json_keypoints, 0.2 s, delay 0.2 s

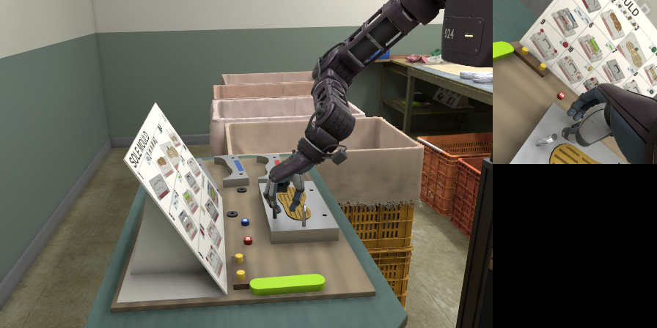R 420 -63 78, 2 -1 -100, 100 -7 2, 17, tips 12 24 105, 19 54 105, 6 55 105, -8 34 55, -18 33 50. Base. Camera 607 784 483, -12 -93 -34, -99 13 -2
{"arm": {"points": [418.1, -61.8, 198.2, 401.8, -61.5, 77.9, 439.2, -64.1, 78.7], "thumb": [12.4, 24.3, 104.6], "index": [19.5, 53.9, 104.9], "middle": [5.5, 54.7, 105.2], "ring": [-8.0, 33.8, 55.4], "little": [-17.8, 32.6, 50.1]}, "base": [0.0, 0.0, 0.000]}

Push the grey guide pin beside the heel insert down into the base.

{"arm": {"points": [418.1, -63.1, 180.3, 399.6, -61.7, 60.2, 436.8, -64.3, 60.3], "thumb": [12.4, 24.4, 104.6], "index": [19.4, 53.8, 104.9], "middle": [5.5, 55.6, 105.2], "ring": [-9.0, 33.8, 56.4], "little": [-17.7, 32.6, 50.1]}}
